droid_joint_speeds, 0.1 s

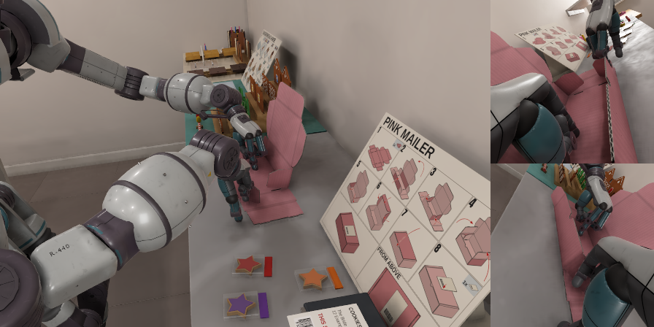R joints 48 53 -44 117 67 -55 -24, 591 -153 26, 14 3 -99, 38 92 8, 40, tips 21 13 150, 22 93 151, 8 55 93. L joints 57 48 -55 102 87 -40 -34, 662 81 17, 10 -32 -94, -41 85 -33, 0, tips 29 -54 100, 25 -64 155, 9 -54 93. Torso joints 512. Base. Camera 519 -1003 571, 9 89 -45, 99 -15 -9

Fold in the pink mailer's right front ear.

[0.23, -0.35, -0.06, -0.35, 0.41, -0.40, 0.30, 0.62, 0.000, 0.000, 0.000, -0.007, 0.020, -0.009, 0.000, 0.000, 0.000, -0.02, 0.00, 0.01, -0.02, 0.02, 0.01, -0.04, 1.00, 0.000, 0.000, 0.000, 0.000, 0.000, 0.000, 0.000, 0.000, 0.000, 0.000, 0.000, 0.000, 0.00]
